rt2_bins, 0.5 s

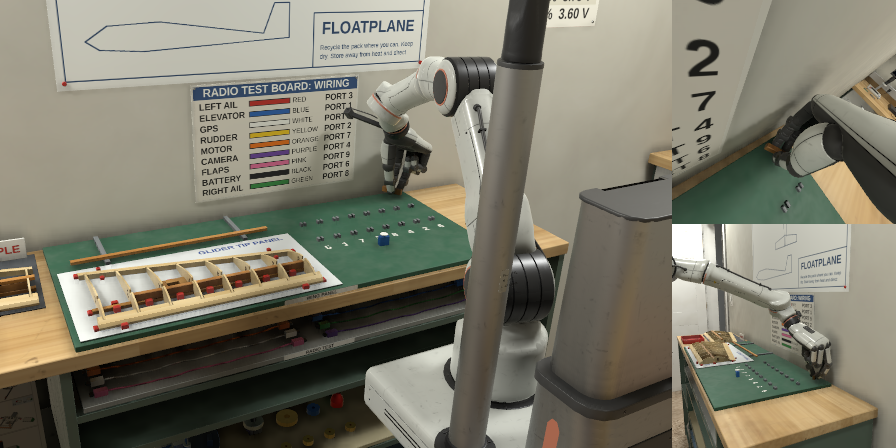R 774 -249 45, 7 1 -100, 50 -87 2, 6, tips 21 51 177, 34 77 179, 9 78 179, -14 58 84, -31 58 76. Camera -654 720 669, 80 -45 -40, -47 -88 4

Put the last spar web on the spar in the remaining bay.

0 112 171 171 126 129 136 255 128 128 128 129 129 128 128 128 128 128 128 128 128 128 128
